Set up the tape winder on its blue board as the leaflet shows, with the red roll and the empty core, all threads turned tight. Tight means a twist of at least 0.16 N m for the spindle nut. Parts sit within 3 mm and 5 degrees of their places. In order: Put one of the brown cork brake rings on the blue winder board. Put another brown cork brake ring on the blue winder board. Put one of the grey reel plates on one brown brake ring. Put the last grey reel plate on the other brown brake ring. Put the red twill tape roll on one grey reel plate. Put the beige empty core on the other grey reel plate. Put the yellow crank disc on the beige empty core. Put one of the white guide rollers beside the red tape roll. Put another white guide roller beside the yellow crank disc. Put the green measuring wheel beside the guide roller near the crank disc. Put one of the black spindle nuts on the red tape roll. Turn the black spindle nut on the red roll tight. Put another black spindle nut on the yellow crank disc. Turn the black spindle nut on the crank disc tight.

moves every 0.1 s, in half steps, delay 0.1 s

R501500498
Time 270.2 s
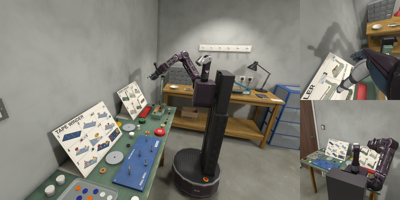C522 R501586607418557508528527592081t513490603i518589604m503590605r489590602l476588586e582535615

R501496498
R502488496e500488500
R502476496e500476500
R502464496e498464499
R501456498e500458500
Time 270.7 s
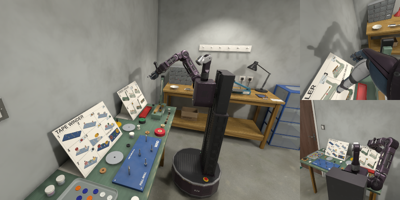C522 R501584607418557508528527592081t513490603i518589604m503590605r489590602l476588586e582532615

R501446498e503454499
R501446498e503454499
R502448496e502454501
R502450496e500454500
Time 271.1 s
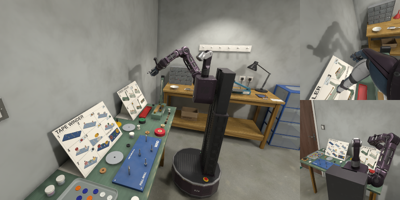C522 R501574607418557508528527592081t513490603i518589604m503590605r489590602l476588586e583524615

R501456498e498456499
R501456498e500456500
R501454498e500456500
R502454496e500456500
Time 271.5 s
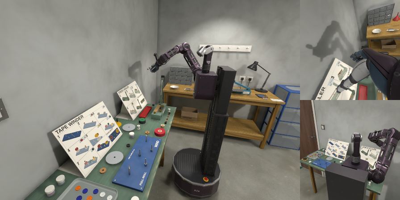C522 R501565607418557508528527592081t513490603i518589604m503590605r489590602l476588586e583515615

R502454496e500456500
R500458496e498456499
R499456497e498456499
R501456498e500456500
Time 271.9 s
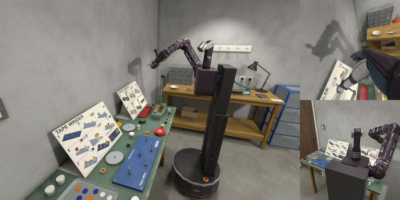C522 R501555607418557508528527592081t513490603i518589604m503590605r489590602l476588586e583504615

R501454498e500456500
R502458496e500456500
R502458496e498456499
R502454496e500454500
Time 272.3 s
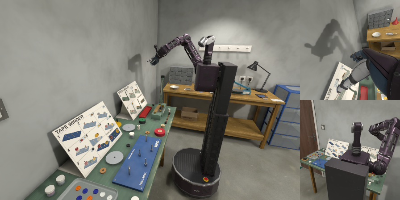C522 R501547607418557508528527592081t513490603i518589604m503590605r489590602l476588586e583497615

R501452498e500454500
R501456498e500454500
R501466498e496458500
R502478496e496470500
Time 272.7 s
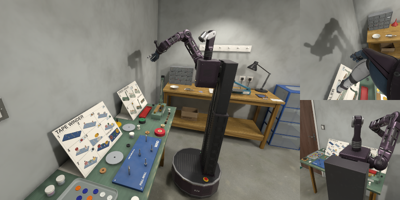C522 R501538607418557508528527592081t513490603i518589604m503590605r489590602l476588586e583488615

hold
hold
hold
hold
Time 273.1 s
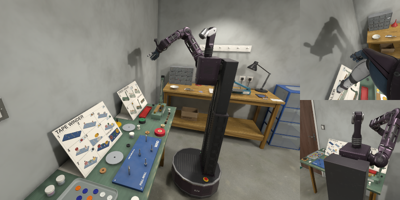C522 R501536607418557508528527592081t513490603i518589604m503590605r489590602l476588586e582484615

hold
B500502500
B501506499
B502513497
B502519495
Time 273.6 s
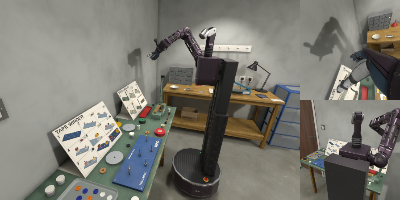C522 R501536607418557508528527592081t513490603i518589604m503590605r489590602l476588586e582484614

B503525494
B504532493
B505537492
B506542491
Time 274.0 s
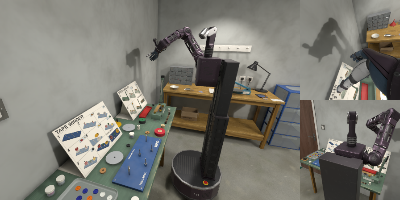C522 R498536598418557510530527592081t513490603i518589604m503590605r489590602l476588586e579484604

B507547490
B507553488
B507557487
B508559487
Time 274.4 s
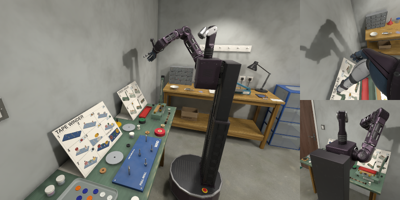C522 R492536583419557512533527590081t513490603i518589604m503590605r489590602l476588586e574484586

B509563486
B509566485
B509569485
B509570485
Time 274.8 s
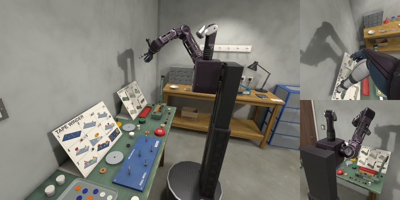C522 R485536563419557516537527589081t513490603i518589604m503590605r489590602l476588586e566484563

B510572484
B510572484
B510571484
B510570484
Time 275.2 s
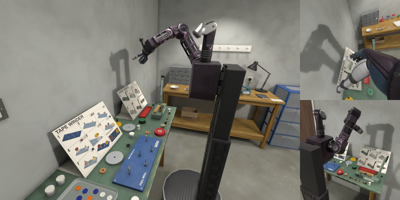C522 R474536540420557520541527587081t513490603i518589604m503590605r489590602l476588586e556484536

B510570484
B509567485
B509566485
B509563486
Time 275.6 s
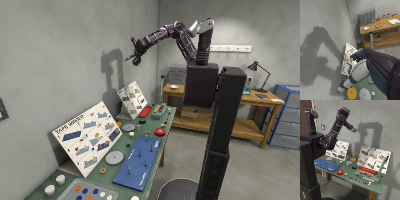C522 R463536519421557523545527585081t513490603i518589604m503590605r489590602l476588586e545484511

B508560487
B507556488
B507550489
B506546490
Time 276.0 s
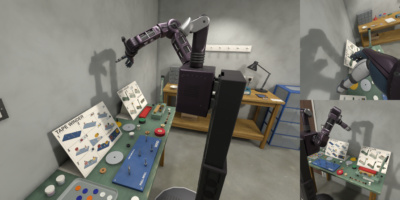C522 R453536500422557527548527583081t513490603i518589604m503590605r489590602l476588586e534484489

B505541491
B505535492
B504530493
B503524495
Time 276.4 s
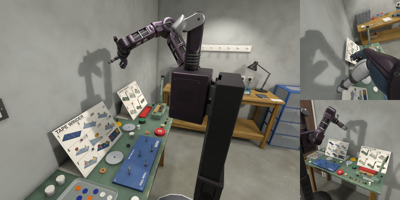C522 R445536487423557529551527582081t513490603i518589604m503590605r489590602l476588586e526484475

B502518496
B502512497
hold
hold
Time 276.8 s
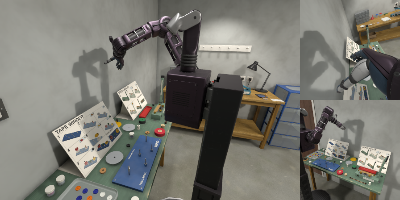C522 R441536482424557530552527581081t513490603i518589604m503590605r489590602l476588586e522484468

hold
hold
hold
hold
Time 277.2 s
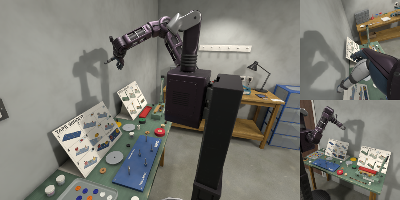C522 R442536483424557530552527581081t513490603i518589604m503590605r489590602l476588586e522484468

hold
R499506497498500499500
R498516495492498498500
R495532491486496496500
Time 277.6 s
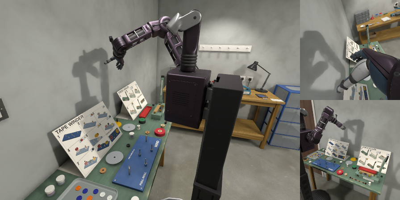C522 R441536482424557530552527581081t513490603i518589604m503590605r489590602l476588586e522484468

R493548486480496495500
R493562481472496494500
R493574477467494491500
R493586472460494491500
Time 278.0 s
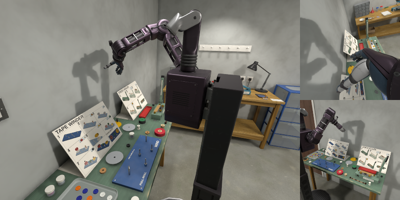C522 R440545480425563520551536578081t513490603i518589604m503590605r489590602l476588586e520488472

R496596465454496490500
R501602461447498491500
R504606453441498490500
R508606449436502490500e487584567
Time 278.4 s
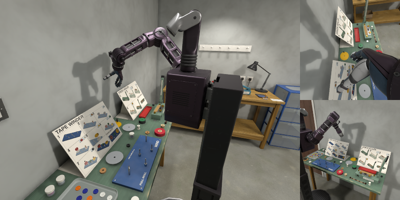C522 R439564473429570497552555565081t513490603i518589604m503590605r489590602l476588586e515497482

R512606446432506491500e491596568
R516602446429510492500e499602565
R520596447426516493500e508608563
R522590453426522494500e517612559
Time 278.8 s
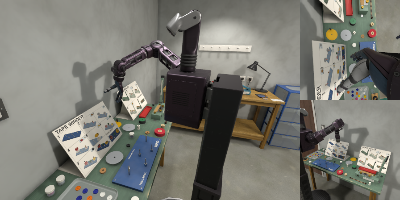C522 R441585462432566468558575533081t513490603i518589604m503590605r489590602l476588586e513515494

R522584462426530494500e530618555
R523578473426538494500e543622551
R525578489428546493500e556624546
R529576504433552491500e571620537
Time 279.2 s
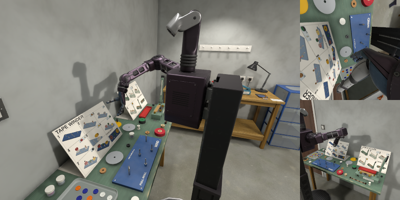C522 R445602454426548453562576481081t513490603i518589604m503590605r489590602l476588586e518538505

R527574517437558489500
R526568521440564488500
R520560518439570483500e574590507
R513548510438572478500e567588498
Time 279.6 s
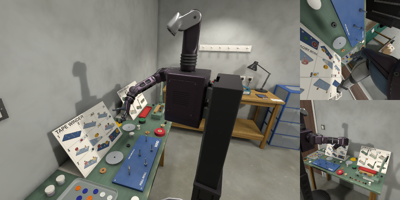C522 R449616457413535466548552429081t513490603i518589604m503590605r489590602l476588586e531559510

R502534501431574473500e560588488
R493522497426574470500e549582481
R490516498418574469500e547580473
R492514503414574467500e547578469
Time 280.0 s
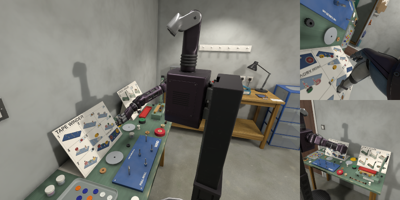C522 R450624460410543494509505401081t513490603i518589604m503590605r489590602l476588586e543576508

R500518515414572467500
R508526526415572465500
R520534538415572465500
R529540546418572467500
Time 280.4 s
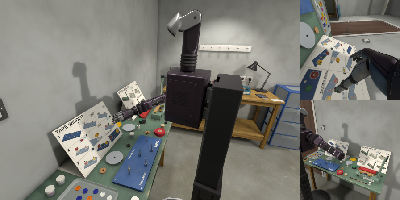C522 R450629463423564506456454423081t513490603i518589604m503590605r490590602l476588586e552590502

R539546553422570469500e568548458
R549550556427568471500e567536460
R559554558431568473500e569530459
R568554558437568475500e568524458
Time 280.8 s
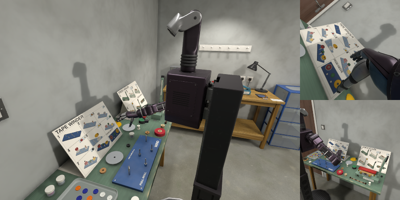C522 R459638474441581498420442483081t513490603i518589604m503590605r490590602l476588586e565599495

R573554556443564476500e566518462
R576550550448560478500e561510464
R578548547452558480500
R577544542459554483500
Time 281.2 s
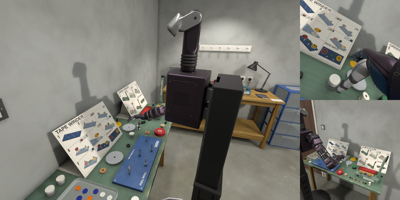C522 R474649485452587487418461541081t513490603i518589604m503590605r489590602l476588586e578602487

R575538537465550484500
R571532533469544486500
R563526527475538488500
R555522523481532489500
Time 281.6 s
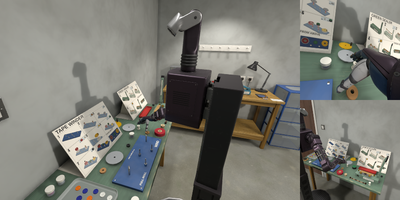C522 R490657493456587479435485574081t513490603i518589604m503590605r489590602l476588586e588602482

R547518517484528491500
R536512512488520492500
R523508506493514497500
R512504503496508498500
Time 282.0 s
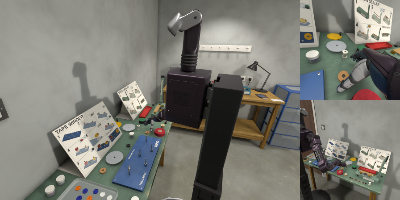C522 R500661496457587477450498587081t513490603i518589604m503590605r489590602l476588586e593600479

hold
hold
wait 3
R496500498
hold
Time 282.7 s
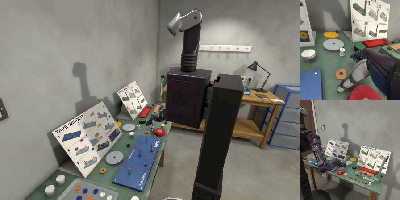C522 R501661497457587477453500588081t513490603i518589604m503590605r489590602l476588586e594601478

hold
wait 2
Ri499500500m500492500r500497501
Ri497500500m500471494r500480500l501490505
Ri496500500m501453476r501451484l504464503
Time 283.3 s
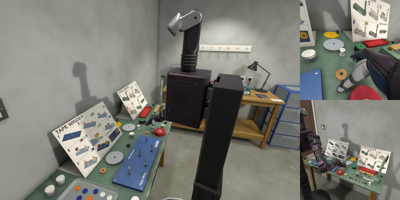C522 R501661497457587477453500588081t513490603i517589604m503585605r490588603l476588586e594601478

Ri496500500m502458464r502449462l506447484
Rm502477467r502467457l505458462
Rr501490472l502482464
Rm500498493
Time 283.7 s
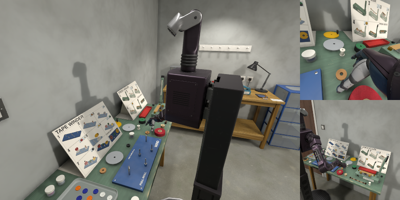C522 R501661497457587477453500588060t513490603i513588604m505537569r491533564l482532563e594601478

Rm500500496l500500493
Rt500507501i500494500m500500497r500501496l500500496
R497506497t500510498i500488494
R496514494501500498500t500513494i500488493
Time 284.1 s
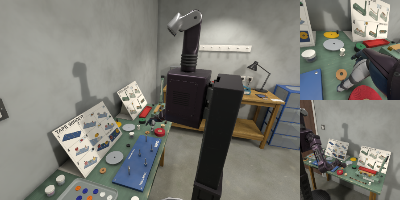C522 R501662497457587477453500588054t513493604i513584605m505537563r491533557l482533550e594601478

R494518493t500513488i500488487
R494518493t500510492i500496497
R494516493t500509499i501492498m500500498r500500498l501500499
R494516493t500501497i500499497m500500499r501500500l501500500
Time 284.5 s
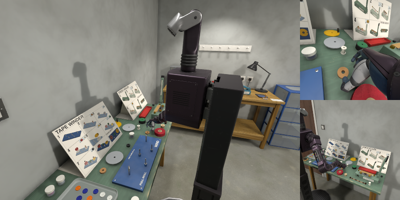C522 R500665496457588477453500588032t513509594i513570595m505537563r491534556l482533550e593603476

R493516492t500504499i500495498r500500499
R492518494t500512496i501489497m500500498r500500498l500500499
R494518495t500498498i500502498m500500501r500500501l500500501
R494516495t500496497i500505498r500500501l500500501
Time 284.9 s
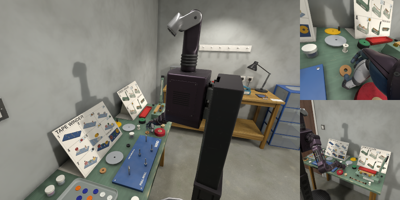C522 R499669495458588477453500588019t513517593i514561593m505537561r492534554l482533549e591605474

R492516494
R490516493t500497499
R492516494
R494514495
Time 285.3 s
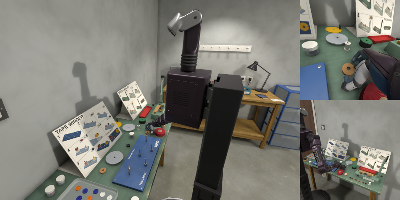C522 R498672494457588477453500588030t513510591i513569591m505537562r492534555l482533550e589607472

R495508496
hold
hold
Rt500505500i500495500
hold
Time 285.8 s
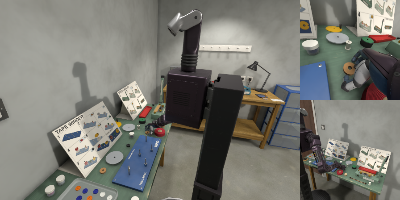C522 R497673494457588477453500588030t513510591i513569591m505537562r492534555l482533550e588608472

hold
R498504499t500504500i501495501
hold
Ri501495501
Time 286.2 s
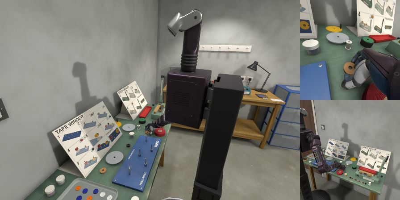C522 R497673493457588477453500588023t514515590i514564591m505537562r492534555l482533550e588609472

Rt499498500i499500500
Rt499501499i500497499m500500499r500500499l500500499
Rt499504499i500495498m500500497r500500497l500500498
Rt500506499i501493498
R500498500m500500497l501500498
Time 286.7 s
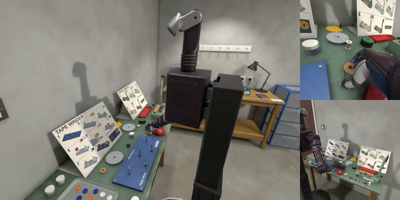C522 R497673493457588477453500588020t514516590i514560591m505537561r492534554l482533549e588609471

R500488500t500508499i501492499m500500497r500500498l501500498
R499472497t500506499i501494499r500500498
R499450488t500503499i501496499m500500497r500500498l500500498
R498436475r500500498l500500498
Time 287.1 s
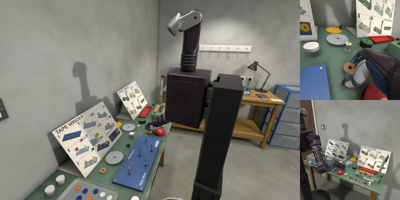C522 R497669493457588477453500588019t514517591i514560591m505537557r492534551l483533547e589608472

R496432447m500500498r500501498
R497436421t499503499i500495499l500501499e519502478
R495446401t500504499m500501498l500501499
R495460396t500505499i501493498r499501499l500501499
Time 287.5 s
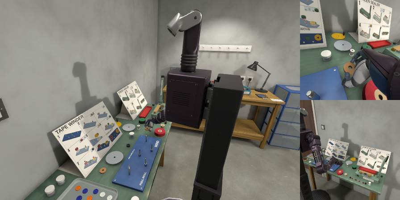C522 R497656482458588478453500588019t514517591i514560592m505537555r492534549l482534545e593606470

R494470403i501492497r499501498l500501499
R495478421t500506498m500500499l500501499
R496492446t500505498i501494498l500501499
R498504466t500502499i501496499r500501499
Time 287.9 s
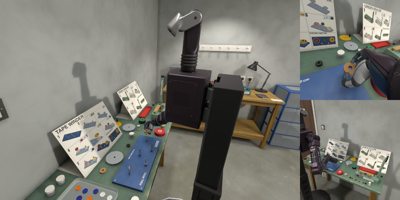C522 R496651464457588478453500588019t514517591i514560591m505538553r491535548l482535544e594611459

R499506484m500500501r500501500
Rr500500501l500499501
Ri500496499m500500502
hold
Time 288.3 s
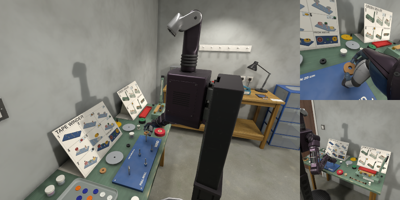C522 R496651461457588477453500588019t514517591i514560592m505538554r491536548l482535544e594612455

hold
hold
R496502498
R496506498
R498508499
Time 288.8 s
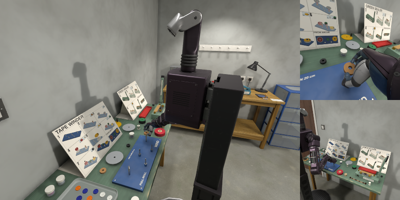C522 R496652461457588477453500588019t514517591i514560592m505538555r491535548l481534544e594612455

R498510499
R498512499
R498514499e499498506
R498512499e499498506
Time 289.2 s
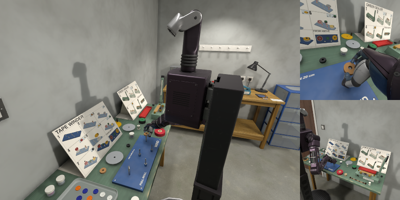C522 R496654461457588477453500588019t514517591i514560592m505538555r491535548l481534544e594613454

R498508499
hold
hold
hold
R500510500
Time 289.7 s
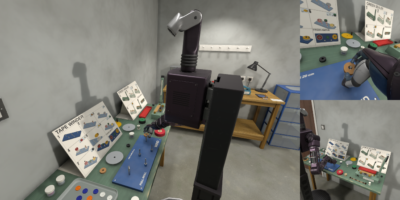C522 R496655461457588477453500588019t514517591i514560592m505538555r491535548l481534544e593612455

R500524500
R498538499
R498548499r500500501
R498548499
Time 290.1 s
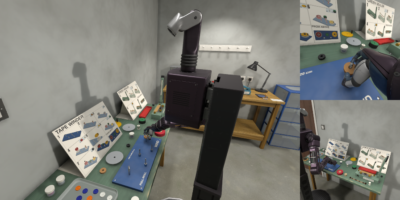C522 R496661462457588477453500588019t514517591i514561592m505538555r491535548l481534544e593613454

R500544500
R500532500
R500520500
R498510499
